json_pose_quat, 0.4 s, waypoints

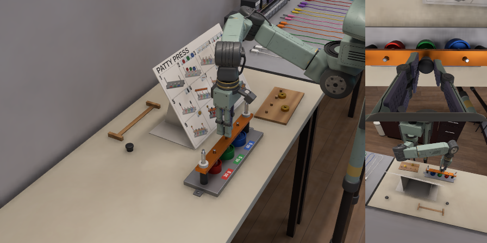R 460 378 984, 0 0 -100, 0 -100 0, 25. Base. Camera -11 1366 1756, 44 -70 -56, -86 -51 -4
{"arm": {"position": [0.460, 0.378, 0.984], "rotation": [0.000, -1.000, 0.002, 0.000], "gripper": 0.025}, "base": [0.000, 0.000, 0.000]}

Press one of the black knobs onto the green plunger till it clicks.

{"arm": {"position": [0.460, 0.378, 0.959], "rotation": [0.001, -1.000, 0.002, 0.000], "gripper": 0.001}}
